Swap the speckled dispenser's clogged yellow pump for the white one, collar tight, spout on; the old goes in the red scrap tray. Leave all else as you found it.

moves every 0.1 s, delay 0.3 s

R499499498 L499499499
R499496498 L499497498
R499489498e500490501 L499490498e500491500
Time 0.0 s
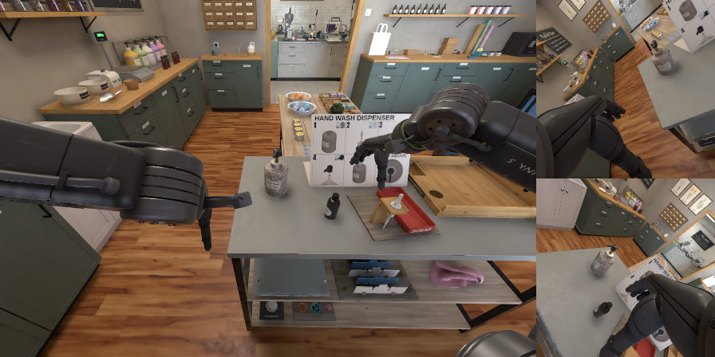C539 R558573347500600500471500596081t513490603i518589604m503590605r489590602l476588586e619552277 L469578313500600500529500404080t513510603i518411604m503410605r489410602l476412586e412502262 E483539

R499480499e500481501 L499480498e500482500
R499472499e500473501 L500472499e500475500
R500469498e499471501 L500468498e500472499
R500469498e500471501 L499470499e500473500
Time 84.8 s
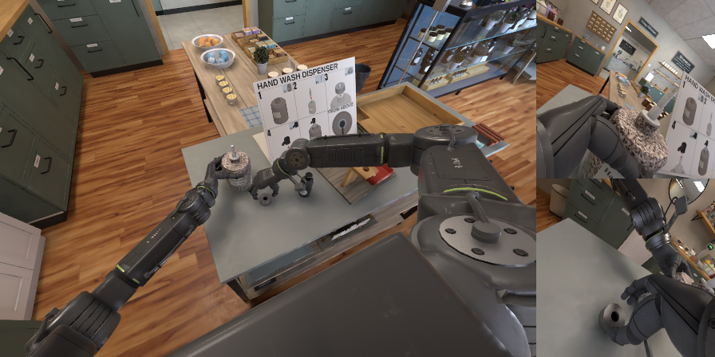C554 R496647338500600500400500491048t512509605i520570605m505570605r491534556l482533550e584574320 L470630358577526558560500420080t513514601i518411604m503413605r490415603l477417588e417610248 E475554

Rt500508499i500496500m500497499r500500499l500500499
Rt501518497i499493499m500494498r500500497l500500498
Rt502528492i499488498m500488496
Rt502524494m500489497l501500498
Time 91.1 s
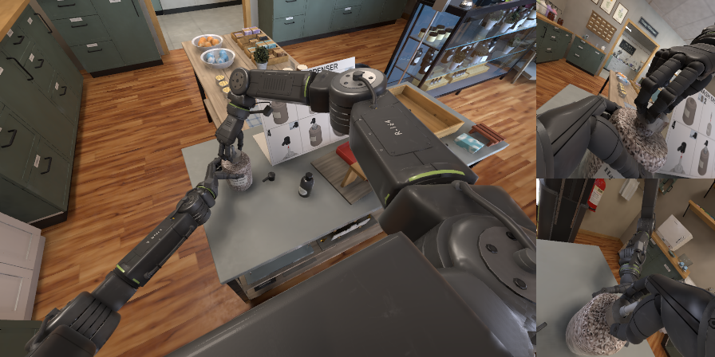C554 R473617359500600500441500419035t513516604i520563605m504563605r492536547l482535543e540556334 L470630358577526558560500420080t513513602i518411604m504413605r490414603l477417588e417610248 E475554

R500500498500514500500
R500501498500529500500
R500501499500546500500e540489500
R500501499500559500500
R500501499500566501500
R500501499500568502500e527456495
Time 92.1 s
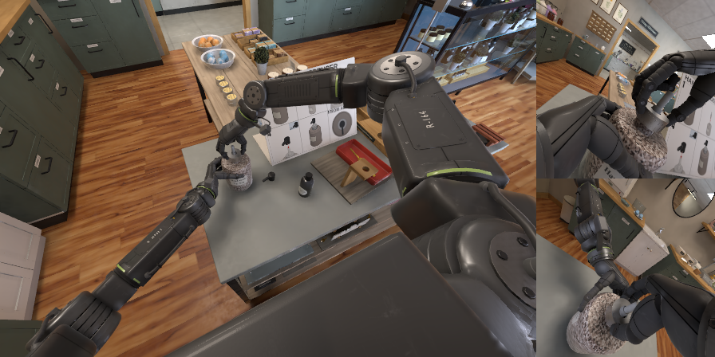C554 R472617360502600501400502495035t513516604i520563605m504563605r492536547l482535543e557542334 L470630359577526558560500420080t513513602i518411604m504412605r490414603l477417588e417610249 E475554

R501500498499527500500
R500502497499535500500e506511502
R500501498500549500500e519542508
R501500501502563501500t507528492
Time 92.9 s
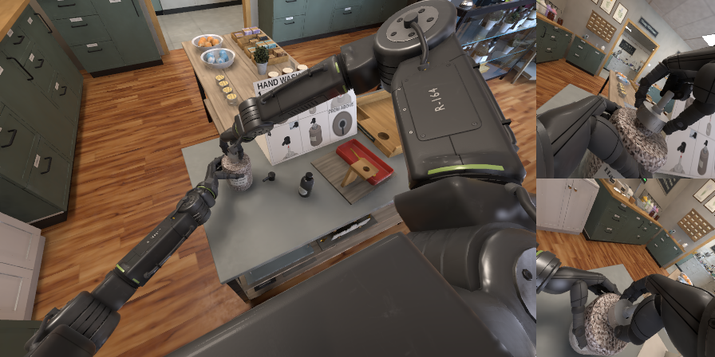C554 R472617358501600498437502578035t509517604i521563605m506565605r492536547l482535543e552538334 L470630358577526558560500420080t513513602i518411604m504412605r490414603l477417588e416610248 E475554

R501500499501573499500t503530491m499486496e424478487
R501499499501567499500e427477482
R500498499502559499500t501531490i498485497e437485481
R500498499502543499500e456494485
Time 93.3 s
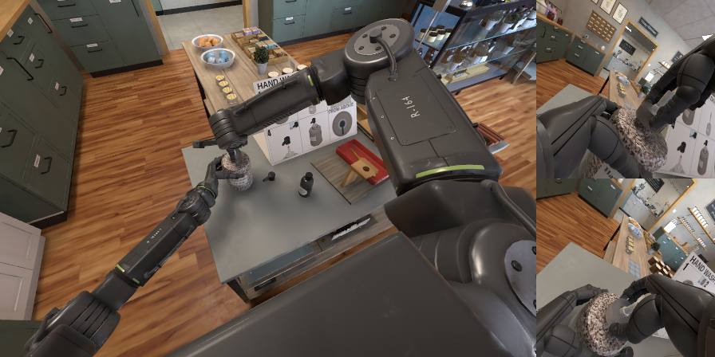C554 R473617359499600499513501599035t515516604i520563605m505563605r492536547l482535543e534536333 L470630358577526558560500420080t513513602i518411604m504412605r490414603l477417588e417610249 E475554

hold
R501499499501511499500t501530490i498485496m500485495
Lt499490502m500503501r500502501
Rt501528491i498486496m501486495
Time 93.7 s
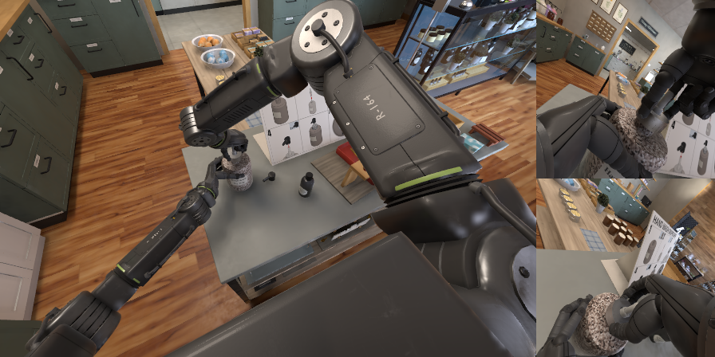C554 R473617359499600500568500574035t514516604i520563605m504563605r492536547l482535543e519532328 L471630358577526558560500420080t513513602i518411604m504413605r490414603l477417588e417610249 E475554

hold
Rt501520495i499490498m500490497
R501499499500498500500t500506499i500497499m499497499
R501499499500497500500t500499500i500501500m499500500
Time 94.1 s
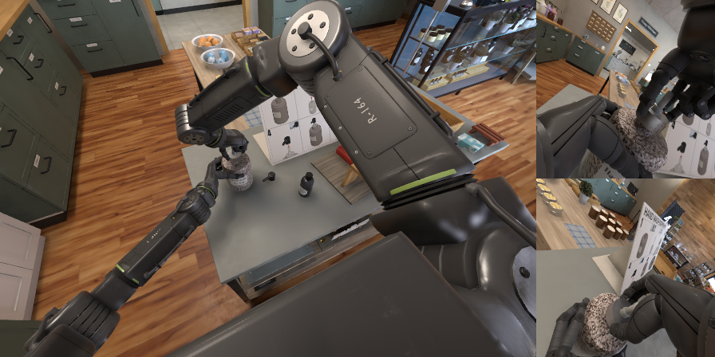C554 R473617359500600500572500569035t513516604i520563605m505563605r492536547l482535543e518532328 L470630358577526558560500420080t513513602i518411604m503413606r490415604l477417588e417610248 E475554

Rt500499500i500501500m499501500
R501499499500496500500t500499500i500502500m500502500
R501499499500485500500t500498500i500502500m500503500
R501499499500471500500t499493500i499506500m500506500r500500501l500500501
R501499499500454500500i499505500m501504500r500499503l500498502e532492508
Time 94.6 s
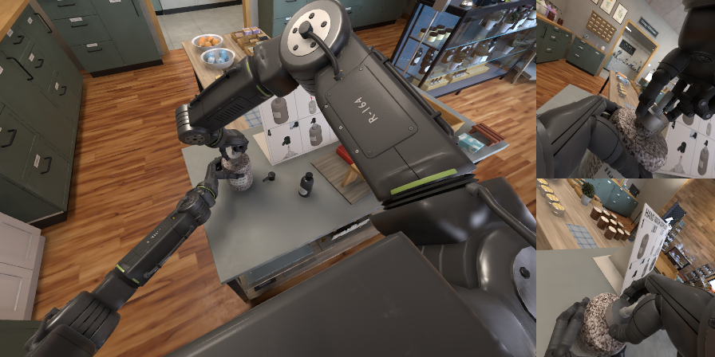C554 R473617359500600500570500571039t514513605i521565605m504565605r492536547l482535543e518532328 L470630358577526558560500420080t513513602i518411604m503413606r490415604l477417588e417610248 E475554

R500500499500441500500t499497500i499502500m501502500l501497503
R500500498500433500500t499501500r500498505l500499503e560507514
R500500497500430500500i500499500m500499500r500500504l500500502e573524515
R500499497500429500500r500500503l500500502e577532512
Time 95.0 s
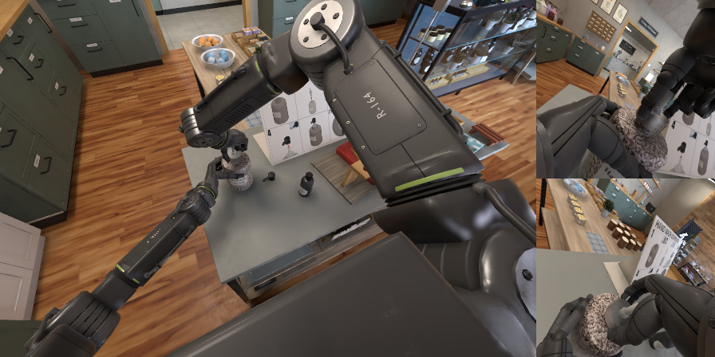C554 R473617359500600500542500591050t513508605i520570605m505570605r492535549l481534544e526529330 L470630358577526558560500420080t513513602i518411604m503413606r490415604l477417588e417610248 E475554

R501498499500429501500r500500502e572530505
R502498500500429501500r500500502e557523500
R502499500500430502500l500500501
R501498501501437502500l501500501e519502498
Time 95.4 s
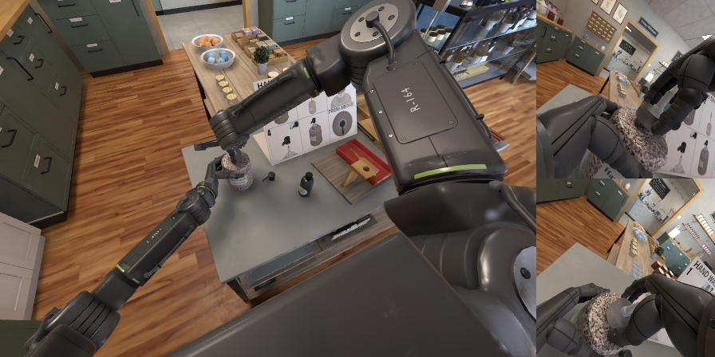C554 R472618359502600499467502594048t512509605i520569605m505569605r492534553l482533547e548536334 L470630358577526558560500420080t513513602i518411604m503413606r490415604l477417588e416610248 E475554

R499497502501445503500r500500501l501500501e515513499
R498497503501450503500l500500501
R499498502500448503500r500499501l500500501
R499498500499442503500l500500501
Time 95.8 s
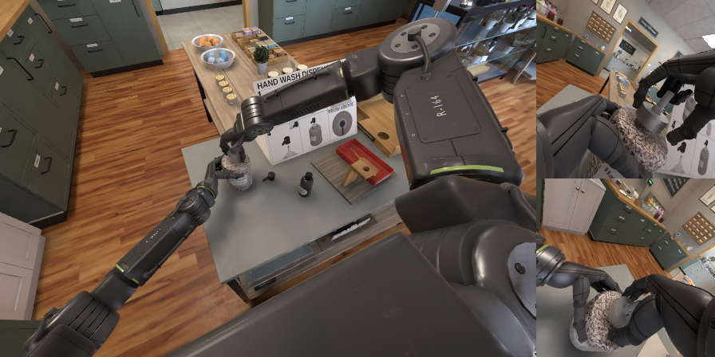C554 R473618358503600499411503546048t512509605i520569605m505570606r492534555l482533548e558539333 L470630358577526558560500420080t513513602i518411604m503413606r490415604l477417588e416610248 E475554

R499498499499436502500
R499498498499432503500
R499499497498436503500e452522502
R499499497498445502500t500502500i500498500m500498500
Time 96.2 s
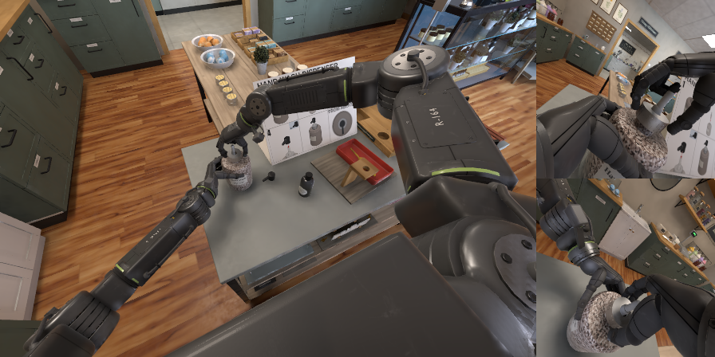C554 R473617359503600501401503489047t512509605i520569605m505569605r492534556l482533550e557552334 L470630358577526558560500420080t513513602i518411604m503413606r490415604l477417588e416610248 E475554

R499499497499460501500t500507500i500495500m500495500
R499499498500476500500t500510500m500495500e470500500
R500499498500488499500t500504500i500495500m500495500
Rt500499500i500495500m500495500
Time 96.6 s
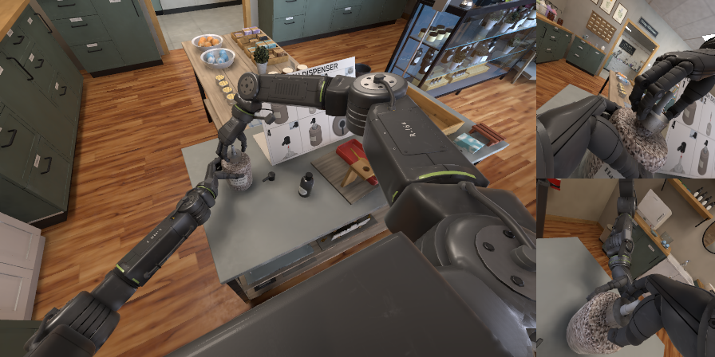C554 R473618359500600500429500430046t512510605i520568605m505568606r492533556l482533550e544558334 L470630358577526558560500420080t513513602i518411604m503413606r490415604l477417588e417610248 E475554

Rt500504499i500499500m500498499
R500499499501500500500t501520496i499493499m500492497r500500498l500500499
R500500499501511500500t503534490i499487497m500487495l501500498
R500499499500525500500t504538486i498483496m500483494r500500497
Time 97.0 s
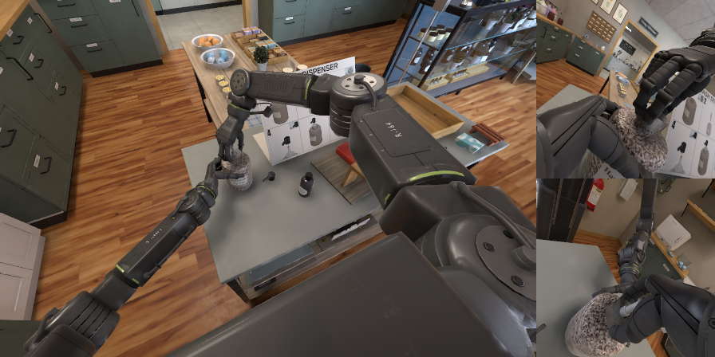C554 R473617359500600500441500420039t513512605i520564605m505563606r492533556l482533550e540557334 L470630358577526558560500420080t513513602i518411604m503413606r490415604l477417588e417610248 E475554

R500499499500542500500l501500498
R500499499500556500500t504537486i498481495m500482494r500500498l500500498e547486498
R500499498501564501500r500500498l500500498
R500500498501567501500t504535487m499482494r500500498l500500498e533463496 Lt498490502i500510503r500501500
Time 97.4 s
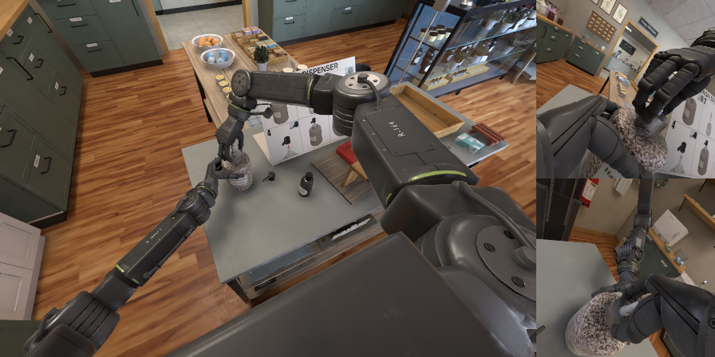C554 R473617359501600500425501434035t512516604i520563605m505563605r492533553l483533548e547557334 L470630358577526558560500420080t513513602i518411604m503413606r490415604l477417588e416610248 E475554

R500499498500563502500t504533488i498483496m499483495r500500498
R500499498500556503500t504531489i498484496m499485495r500500498l500501498e500453497
R500500497499549503500t503529491i498486497m500486496r500500498e497470498
R500500496499549502500t502527492i498487497m499487496r500501498e503498499
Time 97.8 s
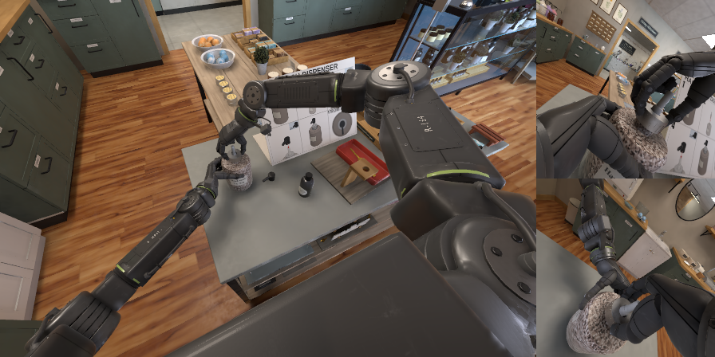C554 R472618360503600501400503492035t512516605i521563605m505563605r492533551l482533546e558547334 L470630359577526558560500420080t513513602i518411604m503413606r489414603l477417588e417610249 E475554

R500500497500557502500t502526492l500501499e500520502
R500499499501565502500t504525493r500501499
R500499500502571502500t506526492i498485497r500501499l500501499e475519505
R499499500502573501500t506530490i498483496m500482494e456506505
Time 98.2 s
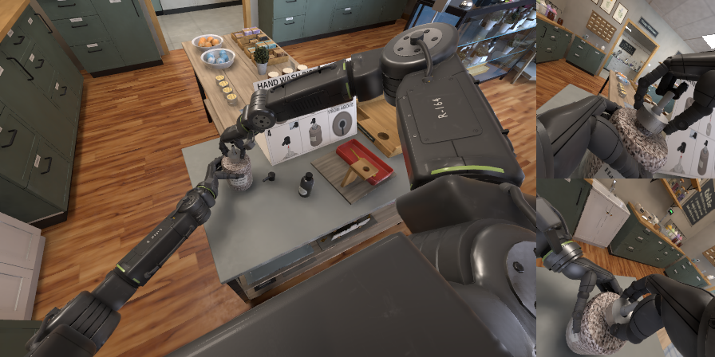C554 R473618359502600499416502554035t510517604i520564605m504564605r492534549l482534544e559542333 L470630358577526558560500420080t513514601i518412605m504413606r490415603l477417588e417610248 E475554

R499499499502574500500t505532489i498482496e440490503
R499500499501574500500r499501499e426475497
R500499499501574499500e419469490
R500499499502570499500e422469483
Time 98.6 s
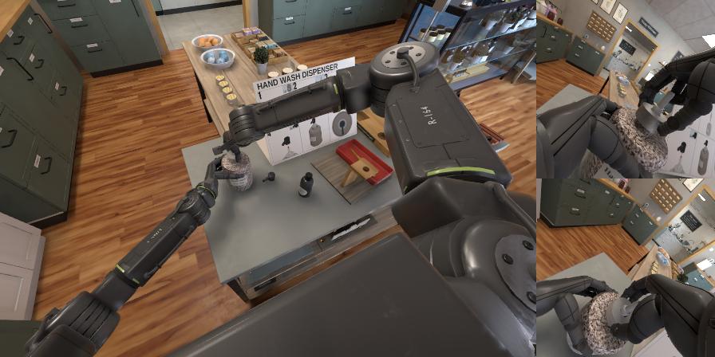C554 R473618359500600498468501595035t512516604i520564605m504563605r492535548l482535543e549545335 L470630358577526558560500420080t513514601i518412604m504413606r490415603l477417588e416610248 E475554

R500498499501561498500e431476480
R500498499501547498500t505531489i498483496m501484495r500501500e446484481
R500498499501529499500
Rt504530490i498484496m500485495
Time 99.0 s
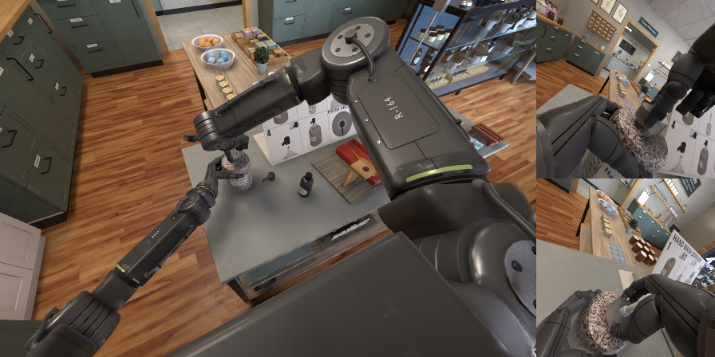C554 R473618359499600499545501589035t512516604i520563605m504563605r491535547l482535543e526535331 L470630359577526558560500420080t513514602i518412604m503413606r490415603l477417588e417610249 E475554

hold
Rt505529491i498485497m499486496
hold
Rt504523494i498488498m500489497
